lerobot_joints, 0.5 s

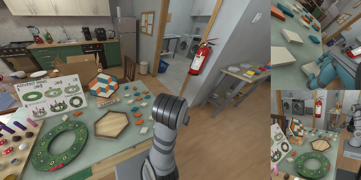R joints 1 14 -61 140 91 32 -116, 290 -262 812, 0 0 -100, 92 -40 0, 21, tips 14 15 91, 14 61 91, 5 37 58. Torso joints 465. Base. Camera 18 126 1449, 72 -29 -63, -38 -93 0
{"j1.pos": 1.3, "j2.pos": 14.2, "j3.pos": -60.9, "j4.pos": 139.7, "j5.pos": 91.1, "j6.pos": 32.0, "j7.pos": -115.7, "grip.pos": 26, "thumb_x.pos": 13.6, "thumb_y.pos": 15.5, "thumb_z.pos": 90.6, "index_x.pos": 13.7, "index_y.pos": 61.3, "index_z.pos": 91.3, "middle_x.pos": 5.3, "middle_y.pos": 36.7, "middle_z.pos": 57.7, "t1.pos": 464.9, "forward.pos": 0.0, "left.pos": 0.0, "turn_left.pos": 0.0}

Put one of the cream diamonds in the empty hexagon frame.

{"j1.pos": -8.5, "j2.pos": -5.0, "j3.pos": -56.9, "j4.pos": 140.0, "j5.pos": 51.2, "j6.pos": 14.6, "j7.pos": -72.6, "grip.pos": 8, "thumb_x.pos": 13.3, "thumb_y.pos": 17.7, "thumb_z.pos": 89.8, "index_x.pos": 13.8, "index_y.pos": 57.5, "index_z.pos": 90.3, "middle_x.pos": 5.3, "middle_y.pos": 37.2, "middle_z.pos": 54.5, "t1.pos": 464.9, "forward.pos": 0.0, "left.pos": 0.1, "turn_left.pos": 0.0}
